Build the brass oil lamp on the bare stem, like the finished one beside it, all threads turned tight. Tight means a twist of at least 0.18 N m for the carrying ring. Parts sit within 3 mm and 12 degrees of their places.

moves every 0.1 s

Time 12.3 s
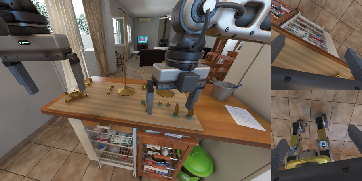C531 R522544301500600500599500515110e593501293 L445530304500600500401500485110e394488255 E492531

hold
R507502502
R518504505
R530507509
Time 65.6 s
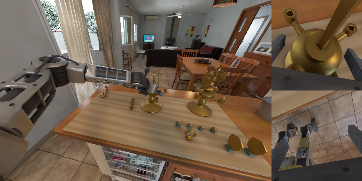C531 R594554274500600500594500466110e625520212 L525575374550564558576500435110e430523322 E520531

hold
L499499498
L493492492e493491497
L486483485
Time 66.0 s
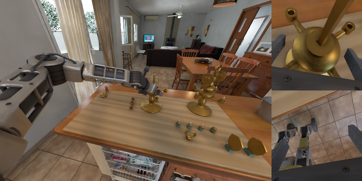C531 R594554274500600500594500466110e625520211 L523572371550564558576500435110e429522321 E520531

L481476478
L477474476499500500497
L469477481499500501500
L462483488499500501490
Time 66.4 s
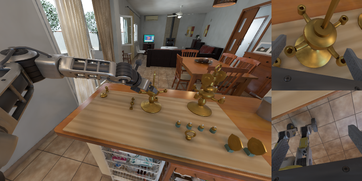C531 R594554274500600500594500466110e625520212 L514563363550564558576500435107e416517316 E520531

L456496502498500502500e465500481
L452508514497499502493e467506481
L452515521497499502500e470511482
L452517522497499503494e474512483
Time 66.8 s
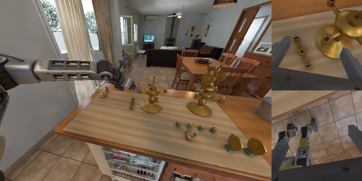C531 R594554274500600500594500466110e625520212 L494564367548568556577500436091e402520307 E520531

L452517522497499503500e478512484
L452516522497500502496e482509485
L452517522498500502500
L453515523498499502497
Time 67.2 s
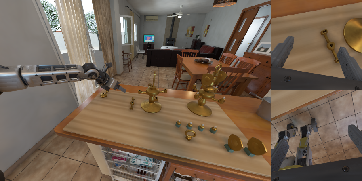C531 R594554274500600500594500466110e625520212 L470572378545572554577500436078e393524300 E520531

L453516522497499503500
L453516522498500503500
L452516522498500503500
L452516522498499503500
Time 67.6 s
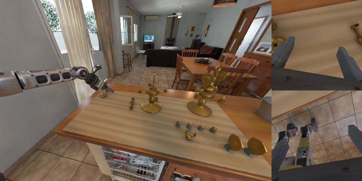C531 R594554274500600500594500466110e625520212 L449579387541575551578500437078e390528298 E520531

L453516522497499502500
L455515521497500502500
L463512518498500502500
L472509513
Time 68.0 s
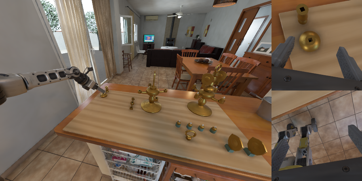C531 R594554274500600500594500466110e625520212 L431585396539578548578499438078e391531300 E520531

L485505507
L495502502500500501500
L500500500
hold
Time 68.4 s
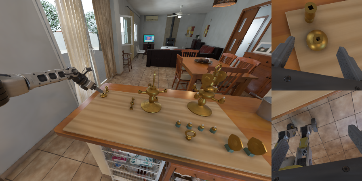C531 R594554274500600500594500466110e625520212 L428586397539579548578500438078e392532301 E520531

hold
hold
L504510503e505498504
L508519506
L510523509
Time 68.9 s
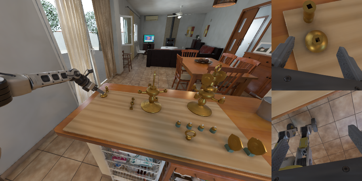C531 R594554274500600500594500466110e625520212 L429589398539579548578500437078e394532303 E520531

L509524509
L508520509
L507516508
L505509505
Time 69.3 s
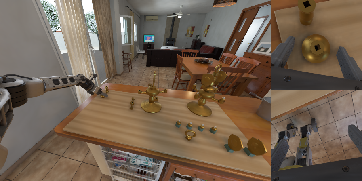C531 R594554274500600500594500466110e625520212 L433599402539579548578500438078e400535308 E520531

hold
hold
L499499500500500500460
L499500500500500500460
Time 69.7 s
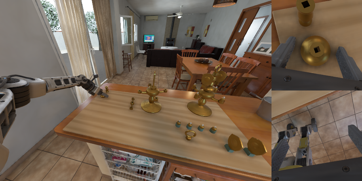C531 R594554274500600500594500466110e625520212 L434600402539579548578500438061e400536308 E520531

L500500500500500500460
L500500499500500500490
L500500499500500500490
L500500500500500500490
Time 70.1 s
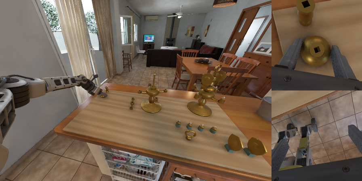C531 R594554274500600500594500466110e625520212 L434600402539579548578500437052e400536308 E520531

hold
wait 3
L502488500
L506476499500499500500
L517469496500498500500
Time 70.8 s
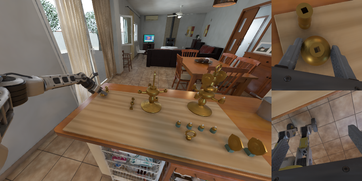C531 R594554274500600500594500466110e625520211 L434597402538579548578500438052e399533307 E520531

L530468493500498500500
L538469491500498500500
L541471491500497500500
L542471491500497500500
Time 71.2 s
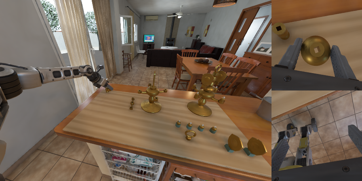C531 R594554274500600500594500466110e625520212 L450582399536579550581500441052e400526307 E520531

L542470490500497500500e511480505
L542470490500497500500e514479506
L542470490500497500500e517479507
L542471491500497499500e519480507
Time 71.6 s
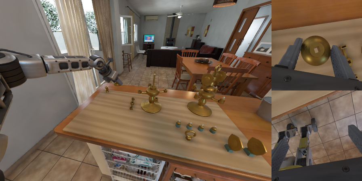C531 R594554274500600500594500466110e625520212 L469569395534579552583501445052e406517310 E520531

L541471491500497499500
L541471490500497500500
L542471490500497500500
L542470490500498500500
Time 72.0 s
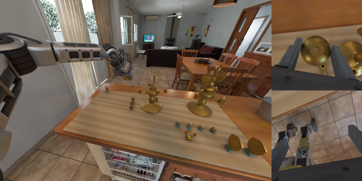C531 R594554274500600500594500466110e625520212 L485558391532579553586500448052e416509313 E520531

L542470490500498500500
L542470491500497500500e534479502
L541471491500497500500
L541471490500497500500
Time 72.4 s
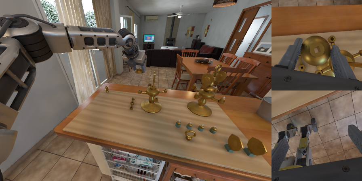C531 R594554274500600500594500466110e625520212 L505543386529579554588500452052e431500315 E520531

L539472491500497499500
L533477492
L524483494501499500500
L512490497
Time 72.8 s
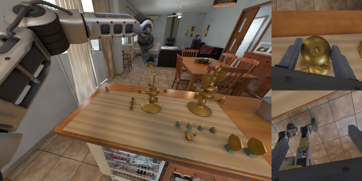C531 R594554274500600500594500466110e625520212 L520533383528579555589500455052e444496314 E520531

L504496499500499500500
L500500500
hold
hold
hold
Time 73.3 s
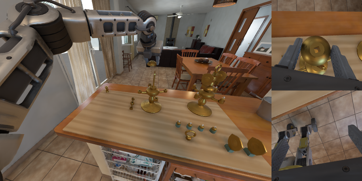C531 R594554274500600500594500466110e625520212 L521532383527579555590500456052e445496314 E520531

L502500493
L504501486
L506501480
L507503479
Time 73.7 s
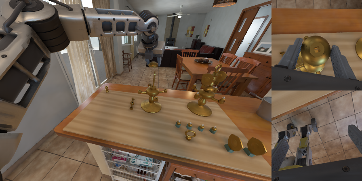C531 R594554274500600500594500466110e625520212 L523533378527579555590500456052e444494313 E520531

L505507484
L503511491
L501513497
L500515500
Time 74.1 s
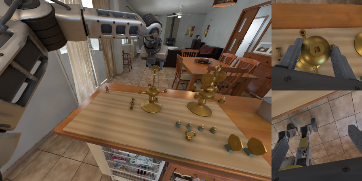C531 R594554274500600500594500466110e625520212 L524536373527579555590500456052e444494313 E520531

L500517500e499502501
L500517500
L500516500
L500515500
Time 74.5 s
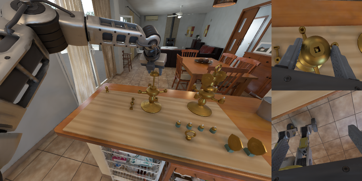C531 R594554274500600500594500466110e625520212 L524544373527579555590500456052e444495314 E520531

L499509500
hold
hold
hold
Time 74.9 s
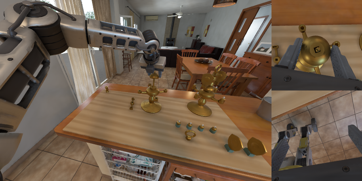C531 R594554274500600500594500466110e625520212 L524547373527579555590500456052e443496314 E520531

L500510500
L500520501
L500528501
L500529501
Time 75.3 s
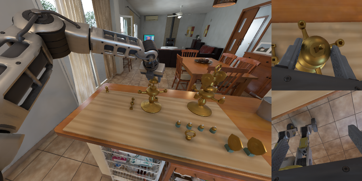C531 R594554274500600500594500466110e625520212 L524556373527579555590500456053e443498316 E520531

L500527501
L500519500
L500510500
L500502500
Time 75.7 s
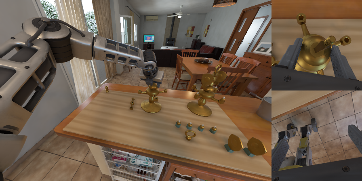C531 R594554274500600500594500466110e625520212 L524563373527579555590500456052e444502317 E520531

hold
hold
L500500500500500500526
hold
hold
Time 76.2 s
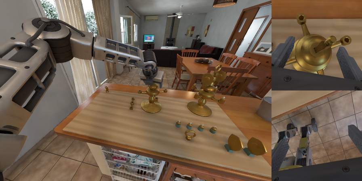C531 R594554274500600500594500466110e625520212 L524563373527579555590500456078e444502317 E520531

hold
L499498499
L496490493
L492480485500500500497e489485491
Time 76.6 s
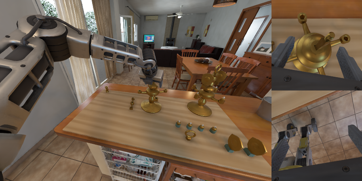C531 R594554274500600500594500466110e625520211 L523560371527579555590500456078e443501316 E520531

L487473478e482481488
L481476473500501500489e475483487
L474496474500502500500
L467518478499503500492
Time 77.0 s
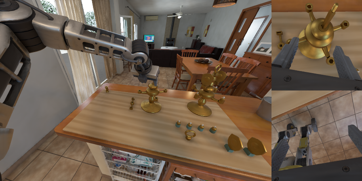C531 R594554274500600500594500466110e625520212 L513555360529578555589500454056e432494311 E520531

L465532488499503500500
L466538498499503500497e466528503
L468541508500503501500e467539506
L469540516500503501500e471539504
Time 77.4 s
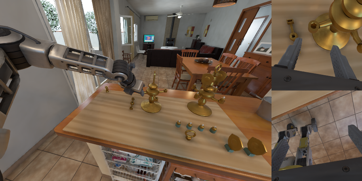C531 R594554274500600500594500466110e625520212 L499571360531579553586500450053e417505312 E520531

L471537522500503500500e476535501
L474535524500503500500e482531500
L480529522500502500500
L486520518500502500500
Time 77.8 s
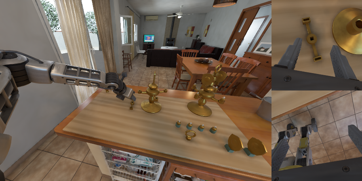C531 R594554274500600500594500466110e625520211 L489585370533579552584500446053e409518312 E520531

L492510510
hold
L500500500
hold
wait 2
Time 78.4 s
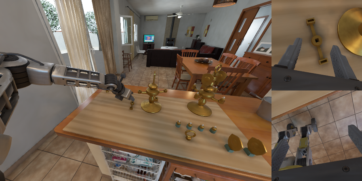C531 R594554274500600500594500466110e625520212 L487586371533579552584500446053e408520312 E520531

L503509503
L506519506
L507524508
L508523509
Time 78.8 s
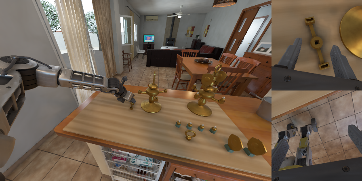C531 R594554274500600500594500466110e625520212 L489593374533579552584500446053e411523314 E520531

L508520509
L506515509
L503508505
hold
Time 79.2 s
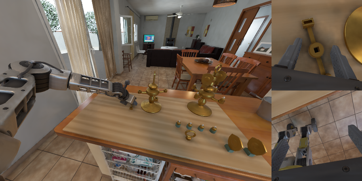C531 R594554274500600500594500466110e625520212 L492600377533579552584500446053e416526317 E520531

L500500500
L500500500500500500460
L500500500500500500460
L500500500500500500461
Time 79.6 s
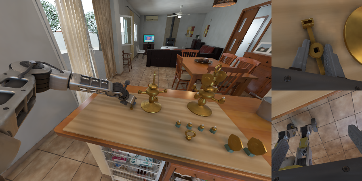C531 R594554274500600500594500466110e625520212 L492600377533579552584500446027e416526317 E520531

hold
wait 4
L500489499e498491498
L500476497e496485496
L500465489500499500500e491483493
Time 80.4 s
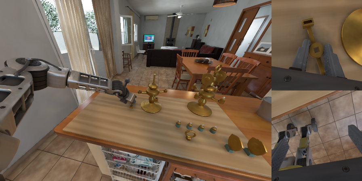C531 R594554274500600500594500466110e625520211 L492597377533579552584500446027e415523316 E520531

L500461480500497500500e489483491
L502458475500497500500e489482490
L503458474500497500500e491482490
L506456476500497500500e496480492
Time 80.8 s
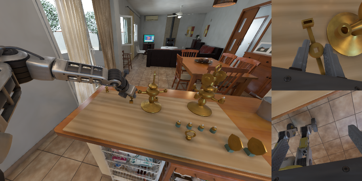C531 R594554274500600500594500466110e625520212 L493577366531579553586500449027e410515312 E520531

L509454480499497500500e502479494
L513453486499497500500e508478496
L516454491500496500500e514477498
L520454498500496500500e520477500
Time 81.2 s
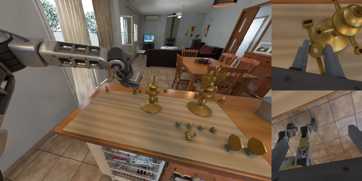C531 R594554274500600500594500466110e625520212 L498557360528579554589500454027e413506310 E520531

L523455503500497500500e525478501
L525457508500497500500e529480502
L526461512501497500500e531482502
L522468512501498500500
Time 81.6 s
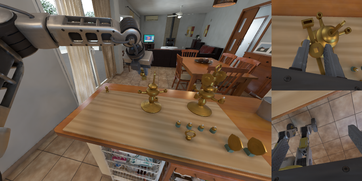C531 R594554274500600500594500466110e625520212 L508538363525579556591500458027e425497311 E520531

L516477509500498500500
L508488505
hold
hold
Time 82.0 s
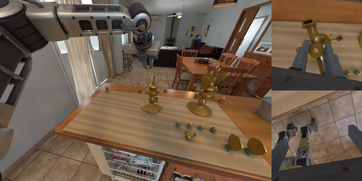C531 R594554274500600500594500466110e625520212 L513532365524579556592500460027e431494311 E520531

hold
hold
L508500505
L516501510
